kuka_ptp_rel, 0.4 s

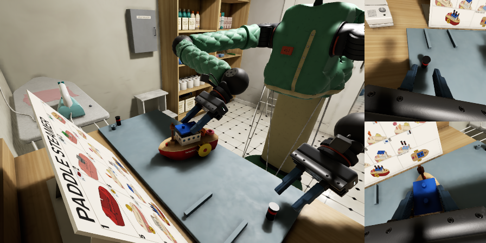R joints 85 20 -95 97 -150 85 93, 910 53 1008, 79 -15 -59, -18 -98 1, 53. L joints 63 64 -70 107 -132 45 39, 880 372 960, 74 -20 -64, -26 -97 0, 35. Torso joints 685. Camera 1235 442 1300, -53 -70 -48, -80 60 1

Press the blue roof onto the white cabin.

R: PTP_REL {A1 -0.15, A2 -0.03, A3 -0.09, A4 -0.13, A5 -0.14, A6 -0.12, A7 0.05}
R: GRIP(42.6)
L: PTP_REL {A1 0.00, A2 -0.01, A3 -0.01, A4 -0.06, A5 0.05, A6 -0.03, A7 -0.05}
